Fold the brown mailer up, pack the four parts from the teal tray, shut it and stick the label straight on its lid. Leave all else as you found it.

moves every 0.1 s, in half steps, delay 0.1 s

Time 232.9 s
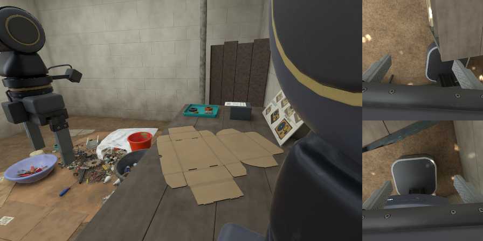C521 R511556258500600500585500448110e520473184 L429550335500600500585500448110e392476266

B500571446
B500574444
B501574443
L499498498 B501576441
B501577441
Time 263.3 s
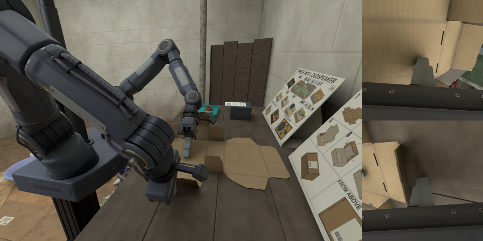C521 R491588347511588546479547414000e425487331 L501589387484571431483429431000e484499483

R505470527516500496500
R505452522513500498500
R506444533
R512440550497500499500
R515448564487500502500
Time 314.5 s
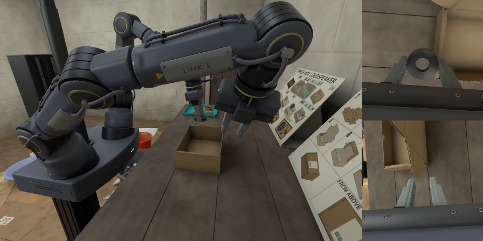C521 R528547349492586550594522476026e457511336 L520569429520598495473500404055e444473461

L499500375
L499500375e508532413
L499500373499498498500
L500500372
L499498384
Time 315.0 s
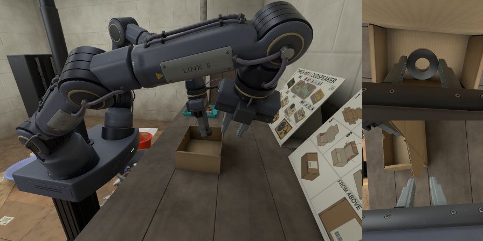C521 R528547349493586550594522476026e457511336 L520570392521598495475501403055e447483434

L498498429498500501500
L499498476
hold
hold
hold
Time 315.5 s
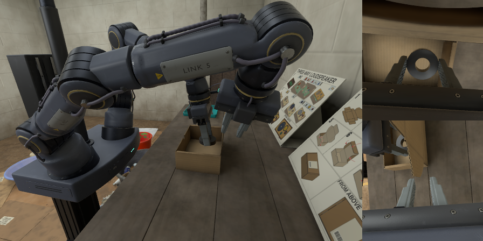C521 R528547349492586550594522476026e457511336 L520570382520598495475500403055e448487429

hold
L500498504
hold
L498498505
hold
hold
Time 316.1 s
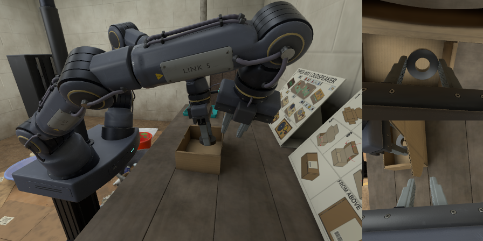C521 R528547349492586550594522476026e457511336 L520570383520598495474500403055e448486430

hold
L499530503
L501564502500502500500
L500580500
L498570501
L497550504
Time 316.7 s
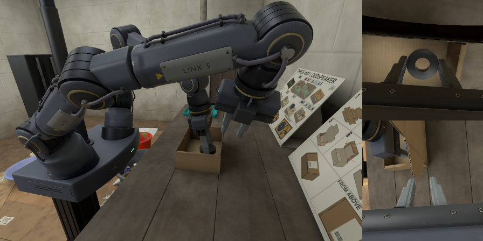C521 R528547349492586550594522476026e457511336 L520583382520598495474500404055e451491426

L497530504
L498512501
L498502501
L499498503
hold
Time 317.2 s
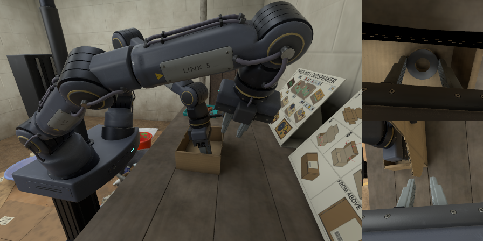C521 R528547349493586550594522476026e457511336 L520589382520598495474500404055e452492425

L499498503500500500510
L499500503500500500509
hold
hold
L498488501
L499446503
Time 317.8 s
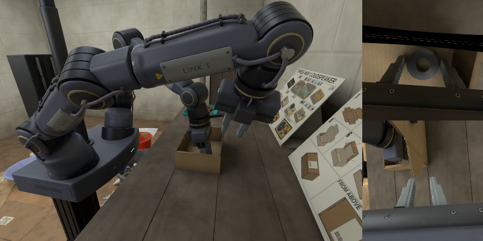C521 R528547349492586550594522476026e457511336 L520589383520598495474500404064e453492425

L499404507
L502402530
L507428559e486466543
L515462591
L518486612
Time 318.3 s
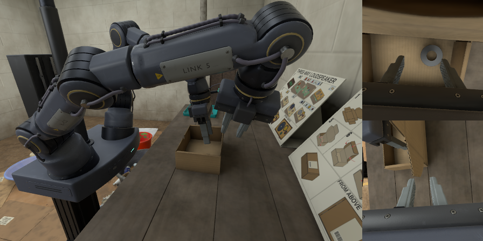C521 R528547349492586550594522476026e457511336 L522570391520598494474500404064e449485433

L522498623
L521496626
L518496623
L518498623
L518500625500502500500
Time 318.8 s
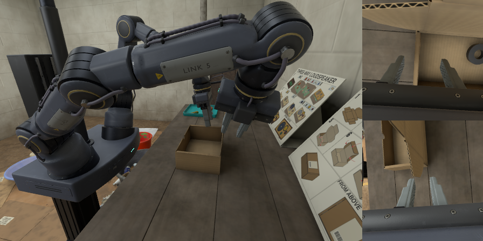C521 R528547349492586550594522476026e457511336 L527569423520598494474500404064e450477451

L519500622
L518502625e507496555
L514504621
L513504623
L514506625
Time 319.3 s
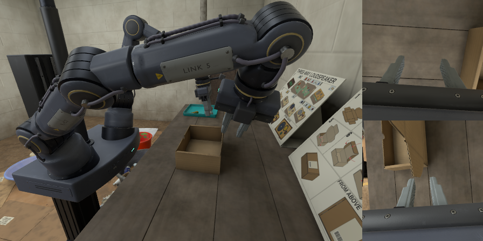C521 R528547349492586550594522476026e457511336 L532570459520598494473499404064e452475471

L515506622
L516506624
L516504624
L515504622502502499500
L514506621
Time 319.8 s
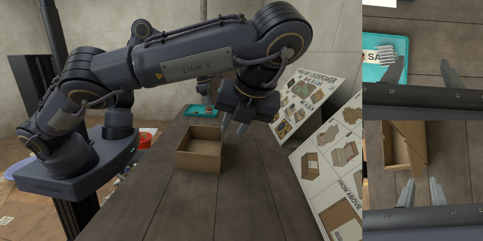C521 R528547349493586550594522476026e457511336 L536572491520598494472500404064e456478483

L514506621e534522528
L514506621e539526529
L515508618e543532532
L515520605
L513530588
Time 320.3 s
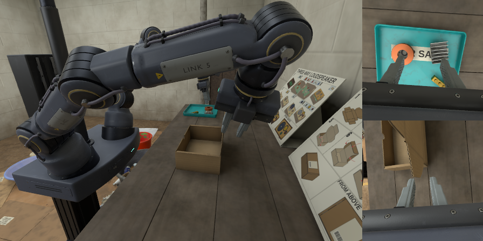C521 R528547349493586550594522476026e457511336 L540574520520598494472500404064e464483490

L507524550
hold
hold
L497496499
L500502500
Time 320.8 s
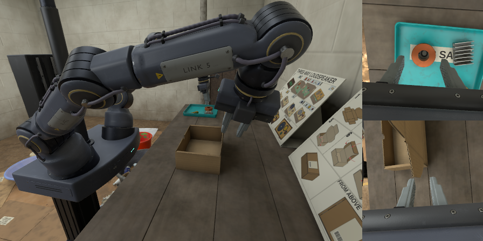C521 R528547349492586550594522476026e457511336 L542578529520598494472500404064e469488495

L504524498
L506546495
L506550495
L503534496
L499516498
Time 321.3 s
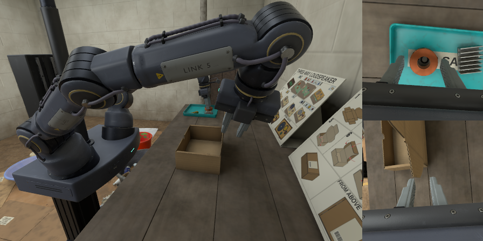C521 R528547349492586550594522476026e457511336 L543588528520598494472500404064e473492495

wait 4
L499498498
L498498496
hold
hold
hold
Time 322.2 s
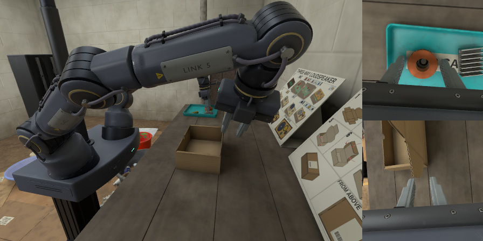C521 R528547349492586550594522476026e457511336 L543588528520598494472500404064e474492495

L497498499500500500478
L497500499
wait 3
L497494499
L497470499
L497444495
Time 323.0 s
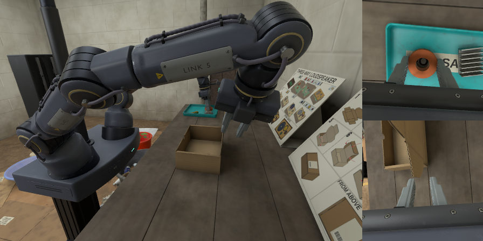C521 R528547349492586550594522476026e457511336 L543589528520598494472500404048e474492495

L495432471499500498492
L489436438
L483456405
L480476385e465466453
L477488375
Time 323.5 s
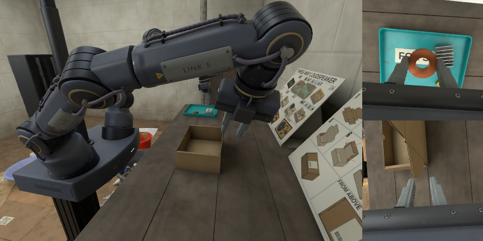C521 R528547349492586550594522476026e457511336 L541574513520598494472500404048e463482488

L477488370
L477490375
L479488374
L479488374500498500500
L479488374
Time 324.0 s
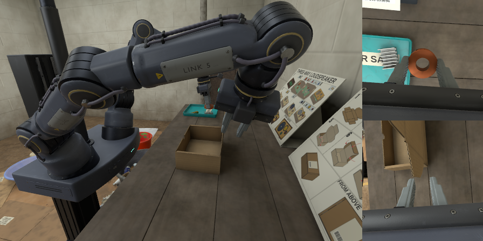C521 R528547349492586550594522476026e457511336 L536572480520598494472500404048e454476477

L477490375
L477488375498500501500e489498443
L477490375
L479490374
L481494373
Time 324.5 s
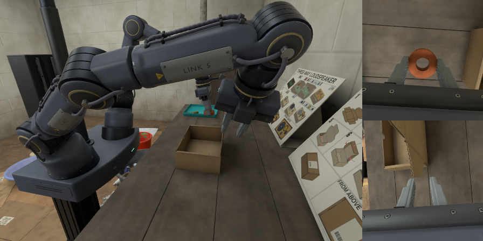C521 R528547349492586550594522476026e457511336 L531570446520598494473500404048e451475463

L481496373500498500500
L481498378
L482498375
L483500374
L483500383e499528427
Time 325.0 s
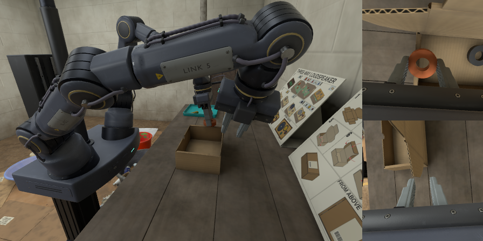C521 R528547349492586550594522476026e457511336 L526569413520598495474501403048e450480444

L487500426
L494498474
hold
hold
L500498504
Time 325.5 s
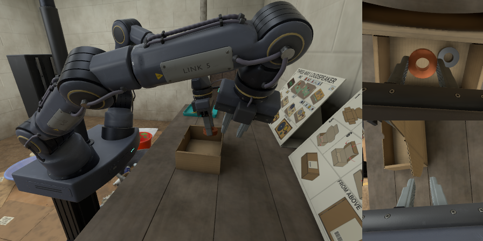C521 R528547349493586550594522476026e457511336 L525570399520598495474500404048e449482438

hold
L500498504
L501498506
hold
hold
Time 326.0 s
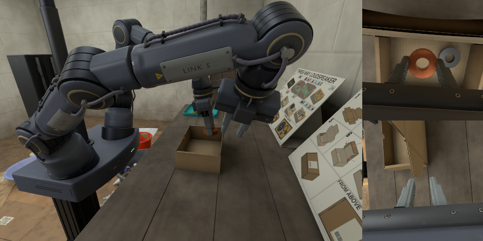C521 R528547349492586550594522476026e457511336 L525570400520598495474500404048e450482438

hold
L498532501
L498566501
L499578503
L496568502
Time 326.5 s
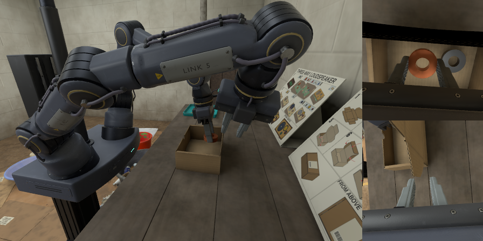C521 R528547349492586550594522476026e457511336 L525581400520598495474500404048e453485436

L497552504
L498532501
hold
L499502503
L499498503
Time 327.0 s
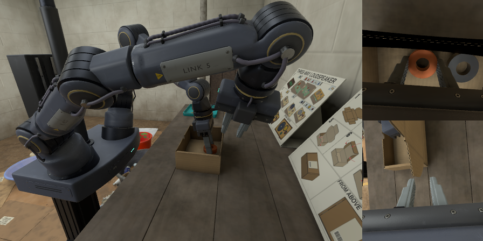C521 R528547349492586550594522476026e457511336 L525589400520598495474500404048e455487433

hold
L499500503500500500513
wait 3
L498490501
L498448501
L499406507
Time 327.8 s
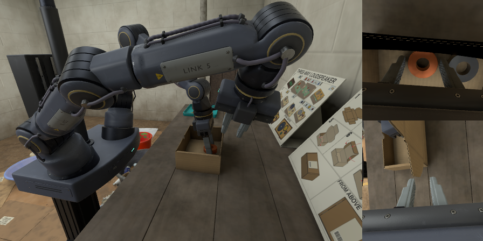C521 R528547349492586550594522476026e457511336 L525588400520598495474500404061e455487433

L502404530500498500500
L504430556500496500500e481472541
L510460591500494500500e489474550
L512484613500492500500e498478557
L514496625500492500500e505482563
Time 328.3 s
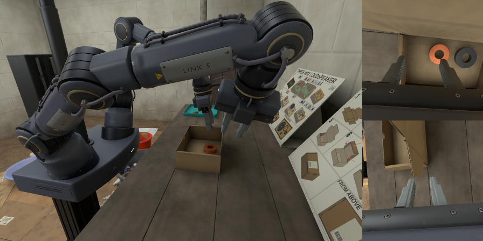C521 R528547349492586550594522476026e457511336 L527569417520598495478500403061e450478448

L514498625500492500500e507484562
L514500625500492500500e507488557
L513504623500492500500
L512506622500492500500
L514506625500492500500
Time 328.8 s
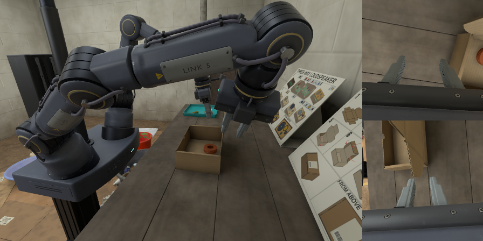C521 R528547349492586550594522476026e457511336 L531570446520598496484500401061e450475461

L514506625502492499500
L513508623502492499500
L513508623500492500500
L514506621500492500500
L512508622500492500500
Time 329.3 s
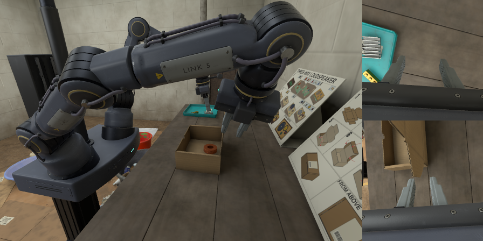C521 R528547349493586550594522476026e457511336 L535572483521598498492499400061e455476477

L511510620502492499500e530516528
L514522607502494499500e538522521
L514532585500494500500e543526519
L507524550500496500500
L502508517
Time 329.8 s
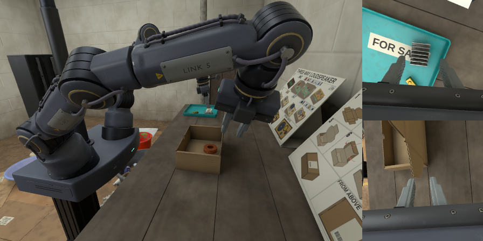C521 R528547349492586550594522476026e457511336 L538578507520598499497499400061e462480483

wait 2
L497498499
hold
L496498497
L496498496
hold
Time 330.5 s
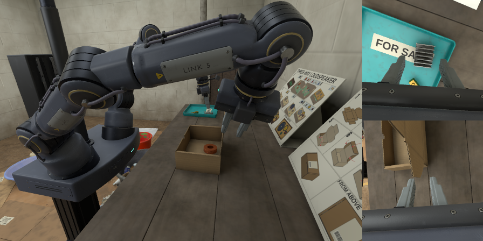C521 R528547349492586550594522476026e457511336 L538578507521598499497500400061e462481483

hold
L499500498500504500492
L501506497500510500500
L504520498500510500500
L504532500500508500500
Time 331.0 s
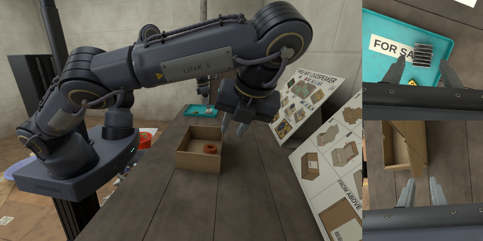C521 R528547349492586550594522476026e457511336 L538579506521598499494500400061e463481484

L505542497
L506540499
L504528498
hold
hold
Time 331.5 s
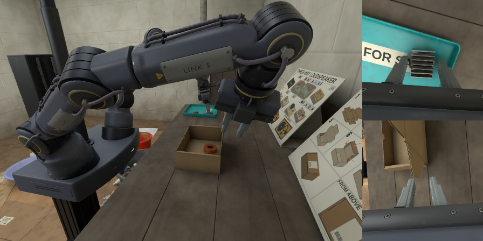C521 R528547349492586550594522476026e457511336 L540588506520598498490500400053e469485484

hold
L498500501500500500478
hold
hold
L497500499
hold
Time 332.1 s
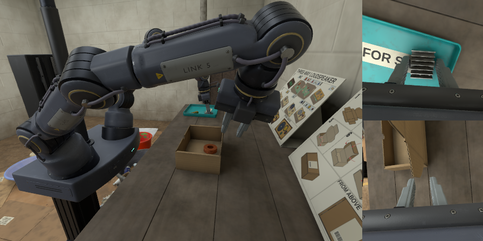C521 R528547349492586550594522476026e457511336 L540589506520598498490500400039e469485484

L497494499
L498470501
L498444496
L492432471499502498500
L481438440
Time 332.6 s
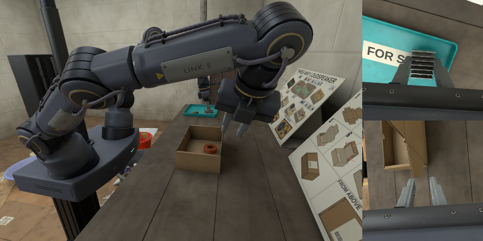C521 R528547349492586550594522476026e457511336 L540581505521598498490500400039e463482484

L475458410500504500500
L470474387501506502500
L468484375500506500500e467480456
L467486378500504500500
L466488376500506500500
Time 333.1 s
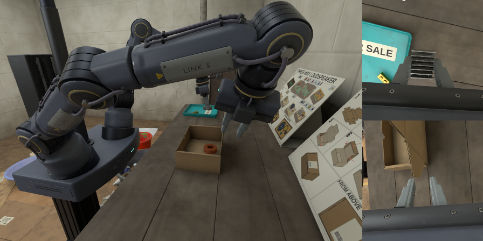C521 R528547349492586550594522476026e457511336 L534573482521598497487500401039e454476477

L466488376500506500500
L467488378500506500500
L465488379498506501500
L465490377498506501500
L463492378
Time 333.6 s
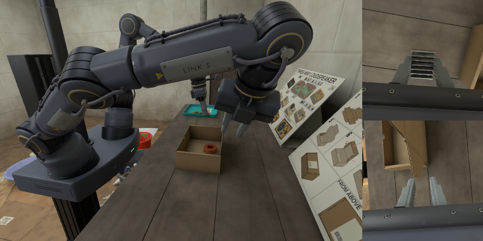C521 R528547349492586550594522476026e457511336 L525570446520598496481500402039e446473464

L462494380500504500500e482506437
L460496377500506500500e482508433
L460500381500506500500e484512437
L457502380498506501500e486514437
L457502380498506501500
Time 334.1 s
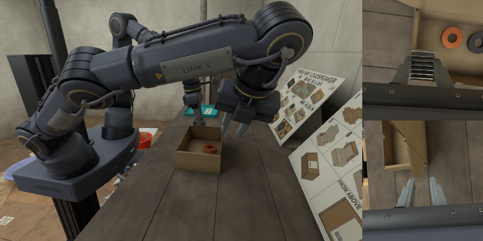C521 R528547349492586550594522476026e457511336 L515569413520598496477501403039e441476447

L461500387499506498500
L474500430
hold
L498498501498500501500
hold
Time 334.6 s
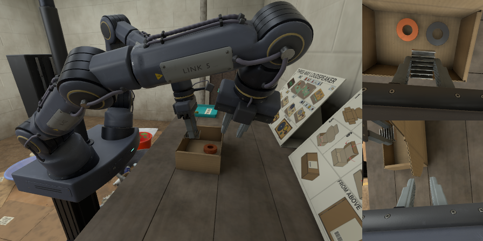C521 R528547349492586550594522476026e457511336 L509570394521598495474501403039e439478439

L499504503
L499532503
L499562503
L499578503
L499572503
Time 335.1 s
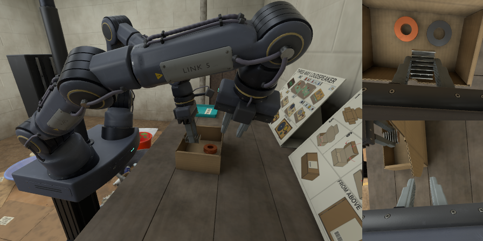C521 R528547349493586550594522476026e457511336 L509576394520598495474500403039e441480436

L497552504
L497530504
L498512501
L499502503
hold
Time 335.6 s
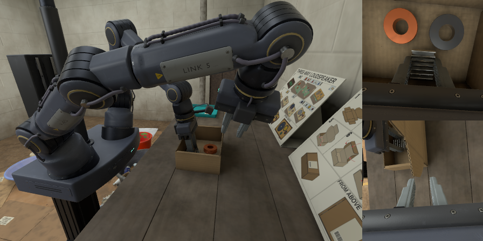C521 R528547349493586550594522476026e457511336 L509589394520598495474500403039e445484432

hold
hold
hold
L500498504
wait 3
L498500501500500500511
hold
hold
L499490503
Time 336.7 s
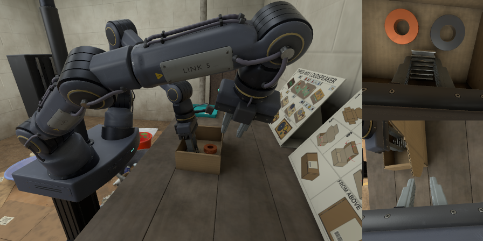C521 R528547349492586550594522476026e457511336 L509589395520598495474500403039e445483432

L499448503
L499404507
L501404533500494500500
L507428563500486500500e477472548
L512464595500478500500e484478548
